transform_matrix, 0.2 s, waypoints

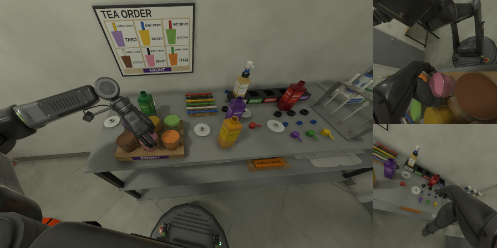R 382 -431 366, 0 0 -100, 100 0 0, 96, tips 15 -12 123, 21 106 124, 4 106 125, -13 107 122, -28 104 102. L 366 228 105, 19 -16 -97, 64 77 0, 70, tips 14 -4 125, 24 -89 125, 6 -89 125, -10 -43 56, -22 -42 51. Base. Head 10 45. Camera 111 14 531, 63 12 -76, 17 -98 -1
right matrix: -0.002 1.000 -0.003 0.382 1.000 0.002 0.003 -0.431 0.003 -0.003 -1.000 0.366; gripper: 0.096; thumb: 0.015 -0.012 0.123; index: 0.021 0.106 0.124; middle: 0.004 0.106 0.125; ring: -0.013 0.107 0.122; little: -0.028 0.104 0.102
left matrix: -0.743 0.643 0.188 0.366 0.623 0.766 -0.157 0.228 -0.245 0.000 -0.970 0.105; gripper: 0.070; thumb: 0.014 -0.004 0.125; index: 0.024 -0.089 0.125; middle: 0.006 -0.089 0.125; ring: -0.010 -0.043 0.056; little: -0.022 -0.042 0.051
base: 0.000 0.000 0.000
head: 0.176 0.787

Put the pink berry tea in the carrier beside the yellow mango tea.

right matrix: -0.002 1.000 -0.003 0.382 1.000 0.002 0.002 -0.431 0.002 -0.003 -1.000 0.366
left matrix: -0.743 0.642 0.189 0.366 0.623 0.766 -0.159 0.228 -0.246 -0.001 -0.969 0.105; gripper: 0.072; thumb: 0.014 -0.003 0.124; index: 0.024 -0.090 0.125; middle: 0.006 -0.091 0.125; ring: -0.010 -0.042 0.056; little: -0.021 -0.041 0.052
head: 0.175 0.786
